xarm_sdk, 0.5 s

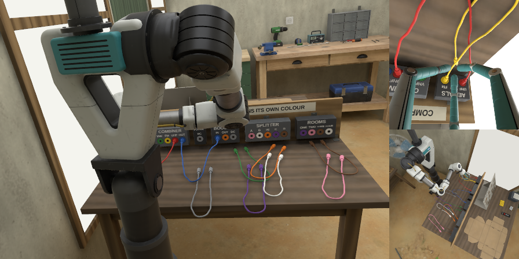R 450 248 100, 51 27 -82, -5 96 28, 15, tips 0 -14 200, 12 7 199, -12 7 199. Base. Camera -497 -338 616, 87 29 -40, 27 -96 -11
arm.set_servo_cartesian([450.4, 247.6, 100.0, 160.8, 30.1, 173.2])
arm.set_gripper_position(75)
arm.move_thumb(0.0, -14.5, 199.8)
arm.move_index(12.1, 6.9, 199.2)
arm.move_middle(-12.0, 7.2, 199.3)
base.move(0.0, 0.0, 0.0)

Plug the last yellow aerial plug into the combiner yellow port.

arm.set_servo_cartesian([449.7, 248.6, 22.5, 161.1, 29.8, 173.4])
arm.set_gripper_position(77)
arm.move_thumb(0.0, -14.7, 199.8)
arm.move_index(12.4, 7.2, 199.3)
arm.move_middle(-12.5, 7.5, 199.3)
base.move(0.0, -0.1, 0.0)
